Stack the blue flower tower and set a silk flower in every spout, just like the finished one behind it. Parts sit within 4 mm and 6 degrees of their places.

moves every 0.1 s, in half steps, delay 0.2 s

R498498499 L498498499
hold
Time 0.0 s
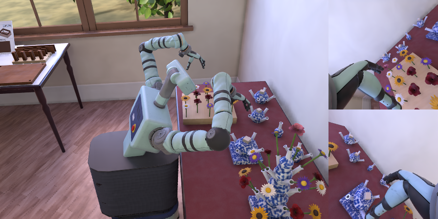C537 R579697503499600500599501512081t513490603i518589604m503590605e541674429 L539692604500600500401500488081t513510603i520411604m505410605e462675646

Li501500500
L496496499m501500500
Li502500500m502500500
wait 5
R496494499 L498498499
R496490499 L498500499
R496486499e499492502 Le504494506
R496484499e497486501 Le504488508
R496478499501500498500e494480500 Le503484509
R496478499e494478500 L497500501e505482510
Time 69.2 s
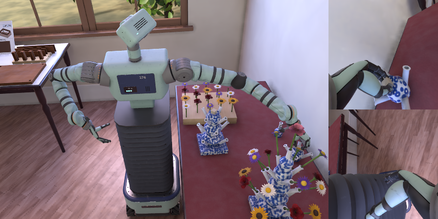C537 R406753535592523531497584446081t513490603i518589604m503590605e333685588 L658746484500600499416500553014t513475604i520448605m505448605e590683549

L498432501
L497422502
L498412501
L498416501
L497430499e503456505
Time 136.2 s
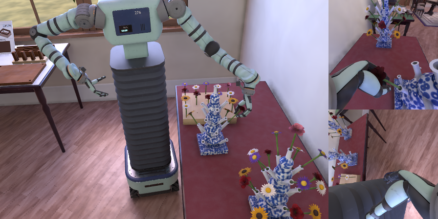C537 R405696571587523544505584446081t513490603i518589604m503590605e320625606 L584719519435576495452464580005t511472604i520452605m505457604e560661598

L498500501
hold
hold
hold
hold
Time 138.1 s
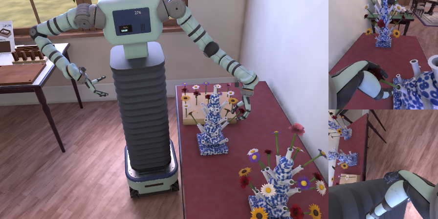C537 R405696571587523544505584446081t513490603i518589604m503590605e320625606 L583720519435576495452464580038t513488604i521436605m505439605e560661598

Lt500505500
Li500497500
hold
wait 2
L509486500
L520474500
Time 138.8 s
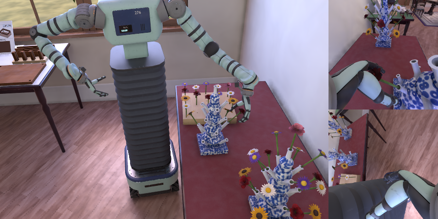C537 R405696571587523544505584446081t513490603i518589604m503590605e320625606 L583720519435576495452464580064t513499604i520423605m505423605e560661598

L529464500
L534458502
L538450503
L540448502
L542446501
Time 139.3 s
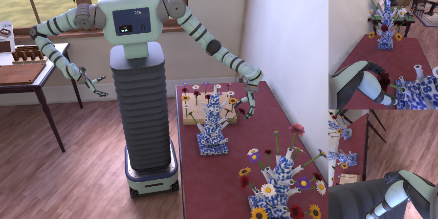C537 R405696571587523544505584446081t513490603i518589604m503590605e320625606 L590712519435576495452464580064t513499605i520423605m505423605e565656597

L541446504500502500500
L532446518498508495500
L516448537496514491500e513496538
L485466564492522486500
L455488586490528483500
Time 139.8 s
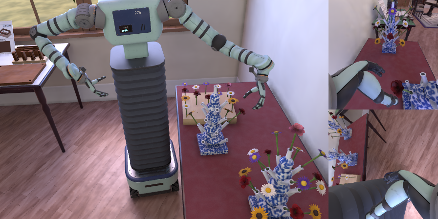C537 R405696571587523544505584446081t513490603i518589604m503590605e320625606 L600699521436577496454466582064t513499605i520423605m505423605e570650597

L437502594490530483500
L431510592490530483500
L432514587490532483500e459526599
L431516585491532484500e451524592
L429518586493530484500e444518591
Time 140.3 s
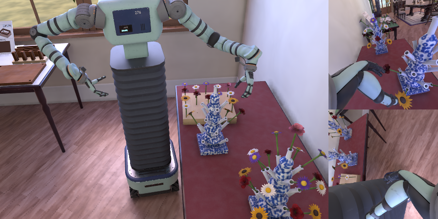C537 R405696572587523544505584446081t513490603i518589604m503590605e320625606 L587697545452588504473481594064t513499605i520423605m505423605e563658629

L429520586492530482500
L430522584490530483500
L430522584491530484500
L428524584491532484500e418500576
L430526584492532482500e408496569
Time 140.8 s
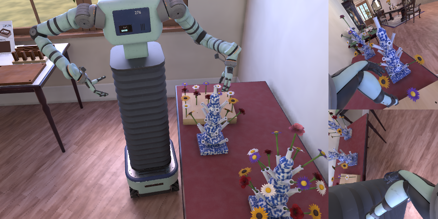C537 R405696571587523544506584446081t513490603i518589604m503590605e320625606 L568703568471595507498492600064t513499605i520423605m505423605e545661653

L430530584492530482500e404490565
L432534583490530483500e400482560
L434542578490530483500e411470557
L439546571492528482500e441456555
L460550548494522487500e475464537
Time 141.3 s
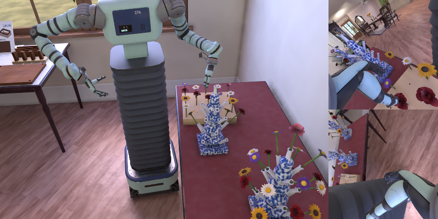C537 R405696572587523544506584446081t513490603i518589604m503590605e320625606 L549711591491600503525499597064t513499605i520423605m505423605e518657670

L482546523497514493500e500484515
L495530509e506494504
L500512500e502500499
L501502497
hold
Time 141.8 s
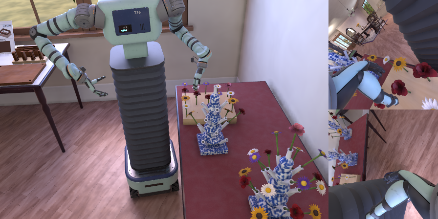C537 R405696572587523544506584446081t513490603i518589604m503590605e320625606 L542722600500600500539500592064t513499605i520423605m505423605e515653675

hold
hold
hold
L503500497
L505500496
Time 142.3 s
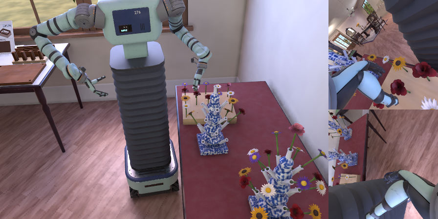C537 R405696572587523544506584446081t513490603i518589604m503590605e320625606 L542722600500600500539500592064t513499605i520423605m505423605e515653674

hold
hold
hold
L503532497t500495500i500505500m500505500
L505566496e508524479
L505576496t500495500i500505500m500505500e518522477
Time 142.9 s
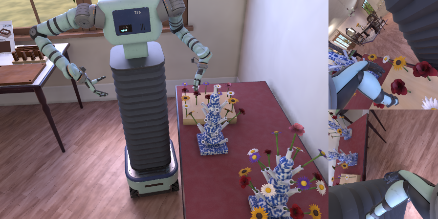C537 R405696572587523544506584446081t513490603i518589604m503590605e320625606 L542724599500600500539500592064t513499605i520423605m505423605e515654673

L505572498t500498500i500501500m500501500
L504556498t500494500i500503500m500503500
L501540497t500499500i500501500m500501500
L499524498t500495500i500503500m500503500
L499512498t500501500i500501500m500501500
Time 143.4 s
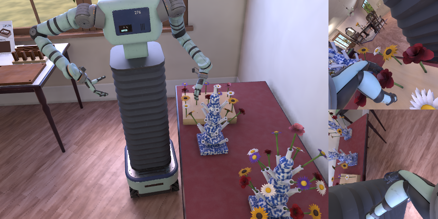C537 R405696572587523544506584446081t513490603i518589604m503590605e320625606 L543742599500600500539500592051t513492605i520428605m505429605e518660667

L501504497m501500500
Lm500499500
L502498499
hold
Lt500497500i500503500m500503500
Lt500495500i500505500m500505500
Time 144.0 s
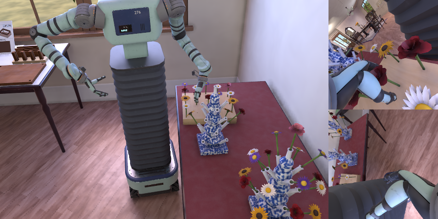C537 R405696572587523544506584446081t513490603i518589604m503590605e320625606 L543745599500600500539500592050t513492605i520430605m505429605e518661666

Lm500505500
Lt500495500i500505500m500505500
Lt500496500i500505500m500505500
Lt500496500i500505500m500505500
Lt500496500i500505500m500505500
Lt500496500i500505500m500505500
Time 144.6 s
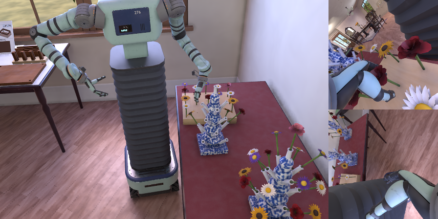C537 R405696572587523544506584446081t513490603i518589604m503590605e320625606 L543745599500600500539500592037t513486605i520437605m505437605e518661666

Lt499496500i500505500m500505500
Lt499496500i500505500m500505500
Lt500495500i500505500m500505500
Lt500495500i500505500m500505500
Lt500495500i500505500m500505500
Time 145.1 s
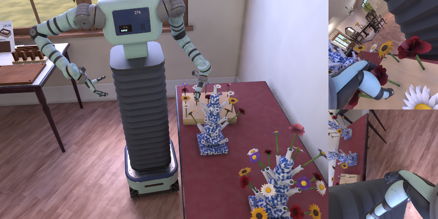C537 R405696572587523544506584446081t513490603i518589604m503590605e320625606 L543745599500600500539500592025t513481605i520444605m505443605e518661666

Lt500495500i500505500m500505500
Lt500495500i500505500m500505500
Lt500500499i500500499m500505500
Lt500501500i500499500m500505500
Lm500506500
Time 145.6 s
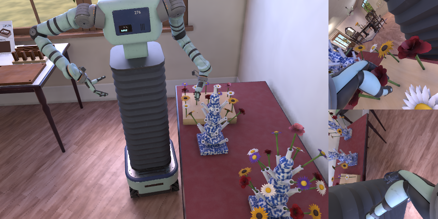C537 R405696572587523544506584446081t513490603i518589604m503590605e320625606 L543745599500600500539500592012t513475605i520450606m505451605e518661666

Lt500498500i500501500m500501499
Lt501495499i500503499m500500499
hold
Lt500495499i500504499m500501500
hold
L501490497
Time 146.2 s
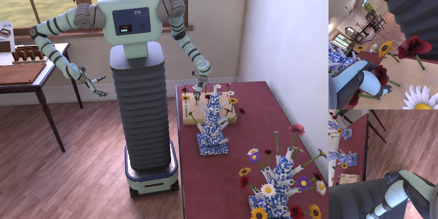C537 R405696572587523544506584446081t513490603i518589604m503590605e320625606 L543745599500600500539500592007t513473604i520451605m505455605e518661666

L501482497
L500474500
L500470500
L501468497
L501466497
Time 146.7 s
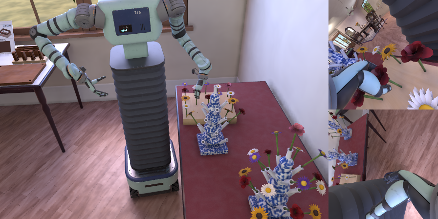C537 R405696572587523544506584446081t513490603i518589604m503590605e320625606 L543740599500600500539500592005t512472604i520452605m505457605e518659668

L502452499500502500500e499482518
L499438494499504498500
L488426473503512492500
L477418449510522487500t501497500i499502500m500501500e532494499
L469420431511528484500t501496499m500501499e545514478
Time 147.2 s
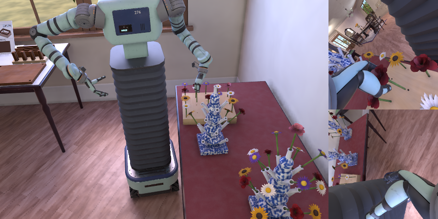C537 R405696572587523544506584446081t513490603i518589604m503590605e320625606 L542726596503600501543498590005t512472604i520452605m505457605e520654673

L467426421511528484500t501496499i499502499m500502499e557528457
L465432417511528484500i500503499e567536435
L463434416511528484500i500503499e575540412
L462438414511528484500t500498500e578540389
L461440412511528484500e579536367
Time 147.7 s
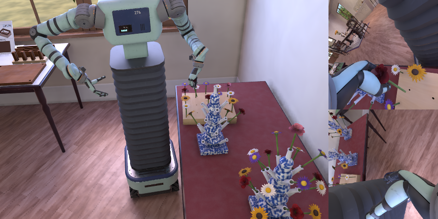C537 R405696571587523544506584446081t513490603i518589604m503590605e320625606 L533706576520598509563480575000t513469603i520454604m505458604e536661659

L460442410511528484500e573526345
L459448409512528484500e561514331
L460456404512528484500e543500326
L459464402511528484500e522486328
L458478400511528484500e498482343
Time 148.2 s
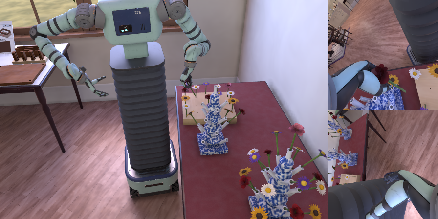C537 R405696571587523544505584446081t513490603i518589604m503590605e320625606 L524692554537592511575463555000t513469604i520454604m505459604e553667627

L458492400511528484500e473484361
L459514402509528485500e452492386
L466536408509528485500e437500412
L476558421509530485500
L487574436509528485500
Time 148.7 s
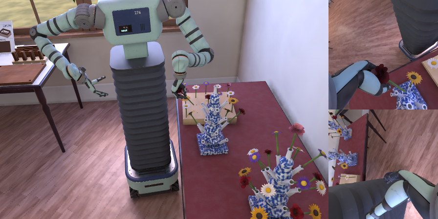C537 R405696571587523544506584446081t513490603i518589604m503590605e320625606 L514693523556582509578444526000t513469604i520454604m505459604e547663581

L505566463504520489500
L518548487500512496500
L517528499499506498500
L510510502
hold
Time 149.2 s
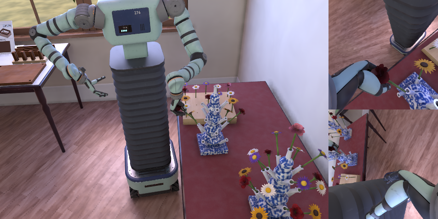C537 R405696571587523544506584446081t513490603i518589604m503590605e320625606 L515708513565576504576435511000t513469604i520454604m505459604e540664575

hold
hold
hold
hold
L502498505
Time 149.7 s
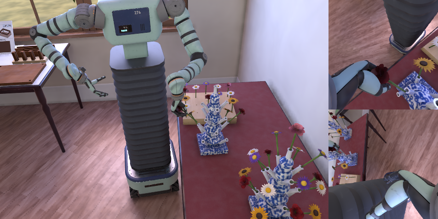C537 R405696571587522544506584446081t513490603i518589604m503590605e320625606 L516708514564576503576436511000t513469604i520454604m505459604e540664575

hold
hold
hold
L504500498501500506500
L507504497501498513500
L513510499503498512500
